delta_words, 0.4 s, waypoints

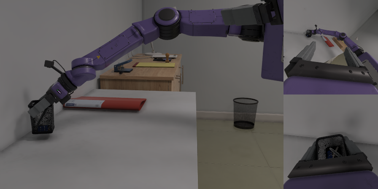R -357 286 1031, -78 62 -11, -14 0 99, 81. L 192 -29 595, -52 7 85, 76 -42 50, 94. Camera 1119, 0 22 97, 100 0 0

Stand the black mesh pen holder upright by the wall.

R left 6 down 5 away 5 cw 1 close 19 L right 0 tipaway 0
